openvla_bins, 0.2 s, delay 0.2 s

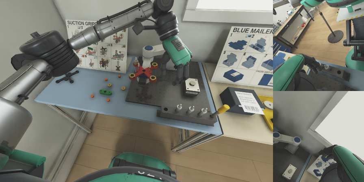R 289 -245 155, 3 60 80, 19 -79 59, 96, tips 15 -12 123, 21 106 124, 4 106 125, -13 107 122, -28 104 102. L 129 -54 389, 3 60 80, -61 -62 50, 44, tips 15 -18 125, 24 -77 126, 6 -76 126, -10 -41 66, -21 -40 59. Base. Head 11 45. Camera 481, -3 -60 -80

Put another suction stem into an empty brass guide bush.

128 128 128 128 128 128 255 128 128 128 128 128 128 128 128 128 128 128 128 128 128 128 142 154 136 129 133 136 117 128 128 128 128 128 128 128 128 128 128 128 128 128 128 128 128 128 128 128 128
